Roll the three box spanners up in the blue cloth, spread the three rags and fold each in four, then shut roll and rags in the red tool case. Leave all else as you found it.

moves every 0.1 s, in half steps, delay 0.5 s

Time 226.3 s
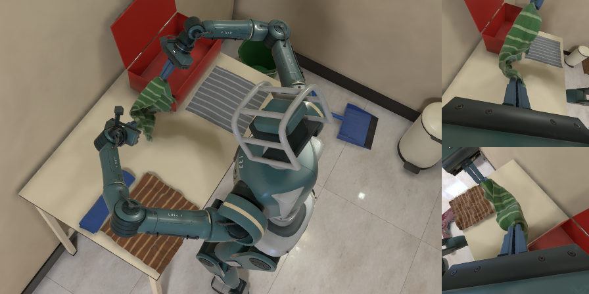C562 R473862516452579462438500579002e571835546 L452877471529567568591502459002e460819366

R506512513501474498500 L492480487485506505500
R503508509498484499500 L494488494
L498496499497502501500
hold
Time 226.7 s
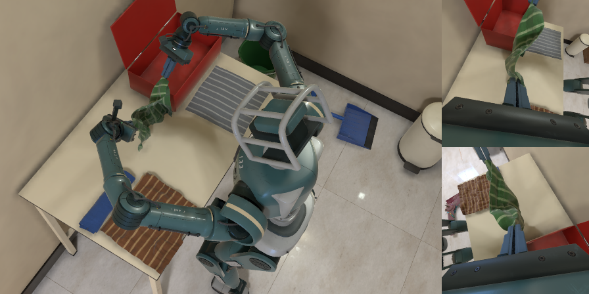C562 R475864519462580454423500564002e568836545 L449872468529576559589501455002e463813369

hold
hold
hold
R499500502
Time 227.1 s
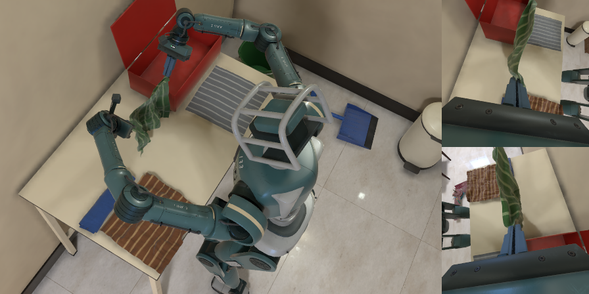C562 R476867522471581448413501549002e564837544 L447868465528582550587500451002e465809372

hold
hold
hold
hold
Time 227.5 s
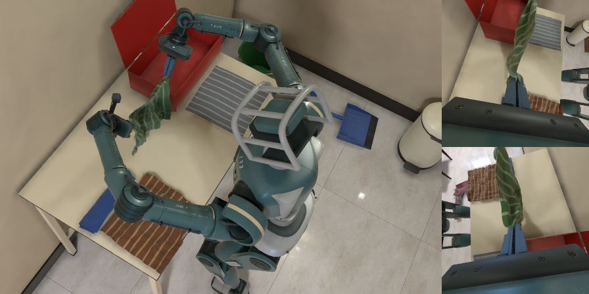C562 R476867522471581448413501549002e564837544 L447868466528582550587500451002e465809372

hold
hold
hold
hold
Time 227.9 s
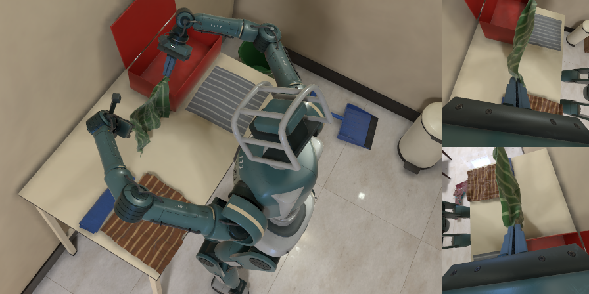C562 R476867522471581448413501549002e564837544 L447868466528582550587500451002e465809372

hold
hold
R479506510503500499500 L480506508
R459512519 L460510517502502501500
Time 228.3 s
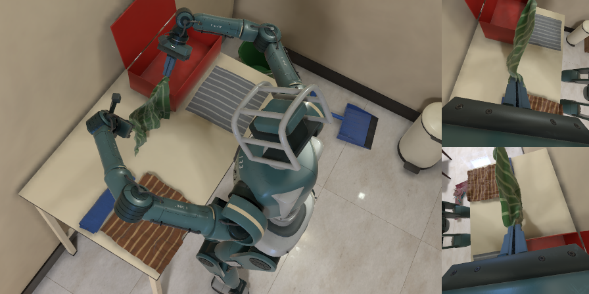C562 R476867522471581448413501549002e564837544 L447868466528582550587500451002e465809372

R460518517 L460518517
R476520511502500501500 L476522511
R496524502504500505500 L496524499501500506500
R512530496507500504500 L510530492500500507500
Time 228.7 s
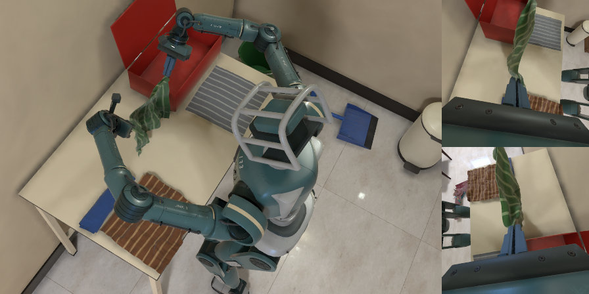C562 R476867522471581448413501549002e564837544 L447868466528582550587500451002e465809372

R525536490507500504500 L522536485499500509500
R531538485505500503500 L530538484499500509500
R536540485506500502500 L534538481498500506500e499502473
R537538484506500502500 L534540481497500505500e498506475
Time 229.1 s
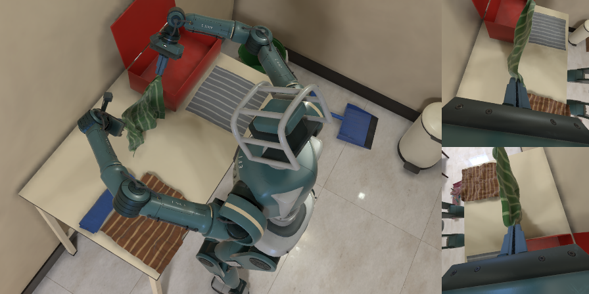C562 R469870525471581450413500549002e557838541 L440871469528582550587500450002e463814378

R537538484504500501500 L535540482497500505500e496510476
R537540484504500501500 L535540482498500506500
R537540484504500501500 L535540482499500504500
R537538484504500501500 L535540482497500505500e497510486
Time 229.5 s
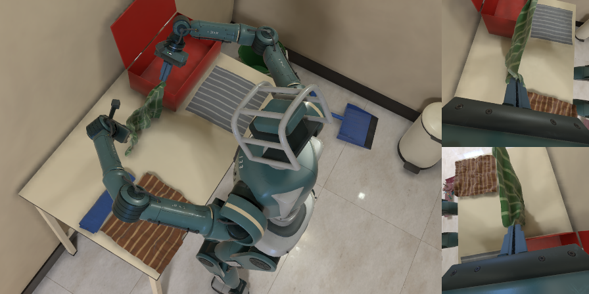C562 R473878523469583454413495549002e564841544 L444879466523584550587506451002e463813373

R536538485504500501500 L535540482497500505500e495514485
R536540485504500501500 L535540482497500505500e494518487
R537540484503500502500 L534540481497500505500e494520487
R537538484505500503500 L535540482497500505500e493522488
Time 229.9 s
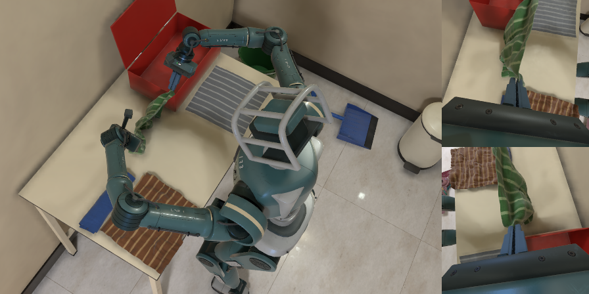C562 R481887520468585457413492549002e573844547 L452888462519585548587508451002e462815368

R537538484506500502500 L535540482497500505500e493524488
R537538484504500501500 L535540482498500506500e493528488
R539538485506500499500 L535538482498500506500e493530488
R539536485507500500500 L537538484497498505500e493526496
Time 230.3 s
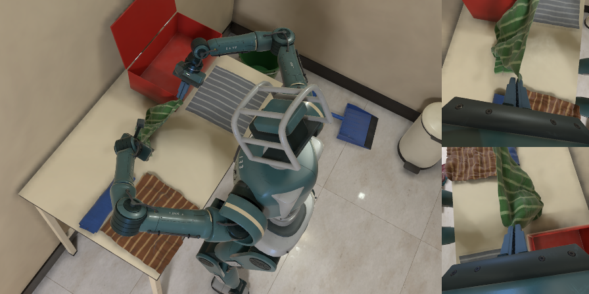C562 R489896516468586461413490549002e580846548 L460897458516587547586511451002e461817365

R537534484507500500500 L537538484497498505500e494526498
R540536483507502500500 L538536482498500506500e496526499
R540536483507502500500 L538536482498500506500
R540534483507502500500 L538536482497500505500
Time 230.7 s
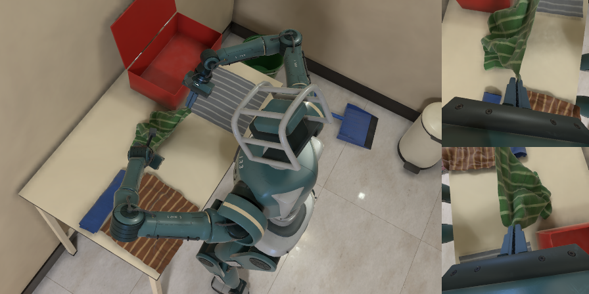C562 R497904512466587464414487549002e588848548 L468905454512588545586513451002e460823363

R540534483507502500500 L538536482496500507500
R540534483507500500500 L538536482497498508500
R540534483507500500500 L538536482498498506500
R541534481508502498500 L538534482497500505500
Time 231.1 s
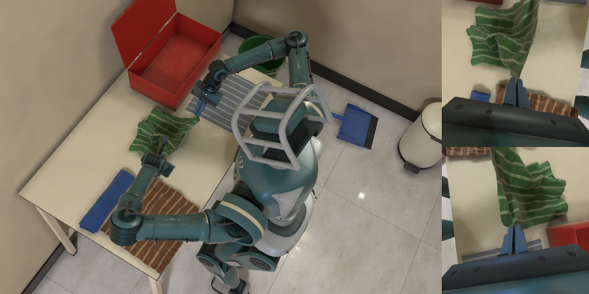C562 R506912509466589470414484549002e594850548 L477914450508590544586516451002e458829362

R539534480507502500500 L541534481497500505500
R541532481507502500500e514504497 L541534481498500506500e497538515
R543530482507500500500e514502497 L542532480498500506500e499536516
R541526481507500500500 L542530480498500506500
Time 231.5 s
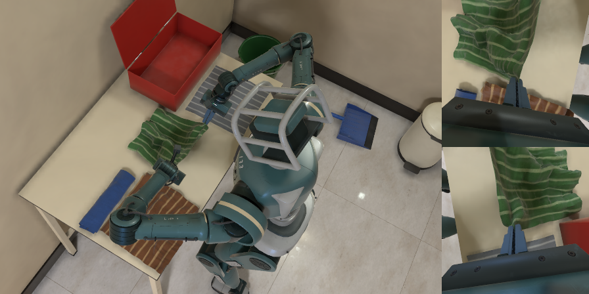C562 R515920505466591475415481548002e599851548 L485921446503591541585519452002e457834364

R543524478507502500500 L543526478498498506500
R546522477 L545522479e505554503
R546516477504502501500 L548516478499500502500e508558498
R545512479 L546512477
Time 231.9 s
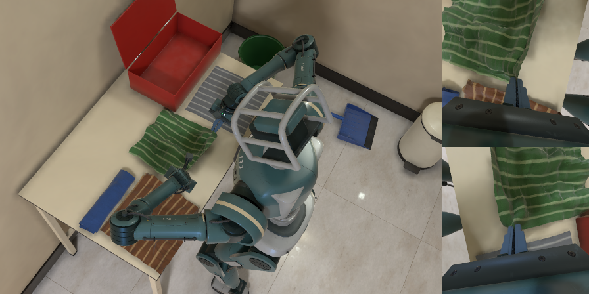C562 R524928501466592481415479548002e603853547 L494929442499592540585522452002e457842366

R528506487501500498500 L529506485
hold
R501500498
R500500500
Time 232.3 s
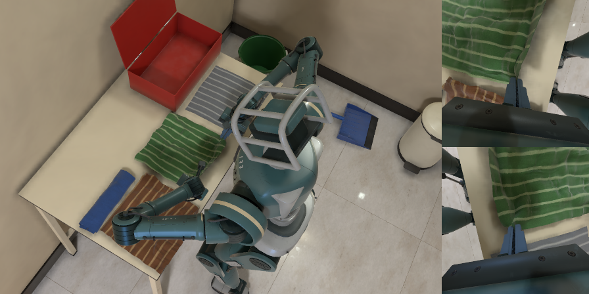C562 R534933496466593486415476548002e607854546 L504935437495592539584524452002e457853369

hold
R500500500500500500513 L500502500500500500511
R501498498499500497500 L500500500
R503494499500500493519 L501498498500500500517
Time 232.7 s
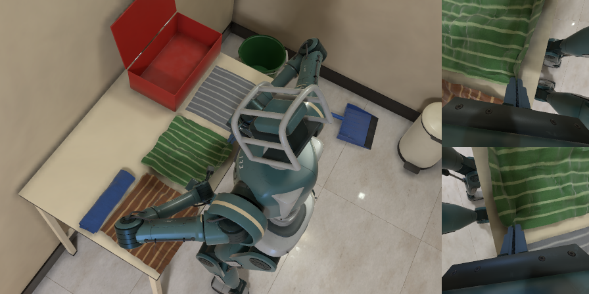C562 R540935493466593488415476548002e610855545 L510936434495592539584525452002e458860369

R503484502502502487500 L501490496495500497500
R503476502502502482522 L499482494490498493505
R499468502500500481500 L498472496488498490500
R493466500500500481507 L494468494486500488503
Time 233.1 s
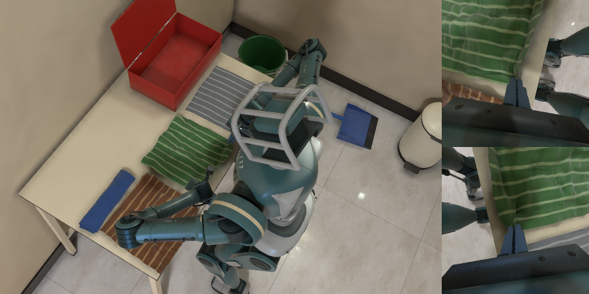C562 R540935493467593488415476548002e610855545 L510936434495592538584524452003e458859369

R477470492501500484500 L484468492485500490500
R459476483503500488500 L471472493484498492500
R441482473505500489500e392504504 L454476494482498495500
R430486468504502491503 L439478491482498498504
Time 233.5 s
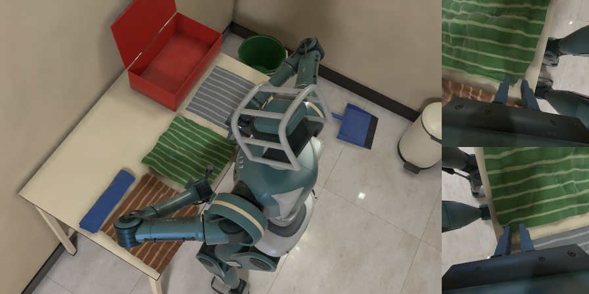C562 R541932493475596488414484549022e607854546 L510934434497594535585521452025e458857369

R426488466504502491500 L433480490484498499500
R433488468503500492500 L436484489484500499500
R458492480501500496500 L460490495488500500500
R486498493 L487496498
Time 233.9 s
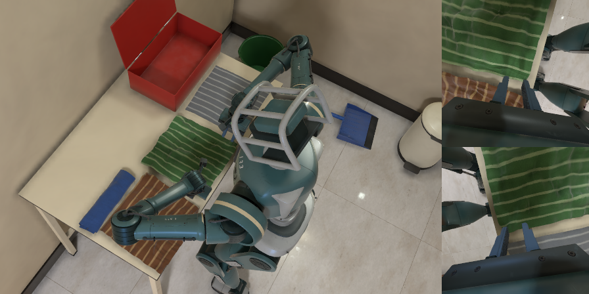C562 R535925491487598489413494549029e595854548 L507927432504597524587509451028e457846368

hold
hold
hold
hold
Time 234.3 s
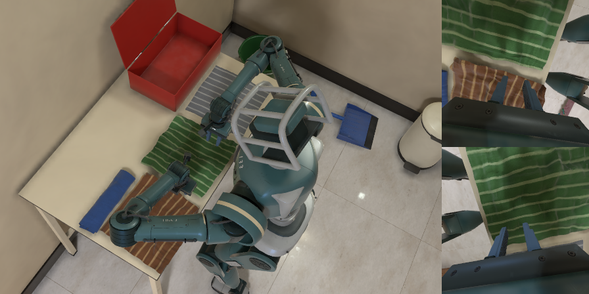C562 R520922484494599491413499549032e570856545 L493923430505599511587501451032e457838364

L502500501 B500499500
B500496500
B499493500
B498490500
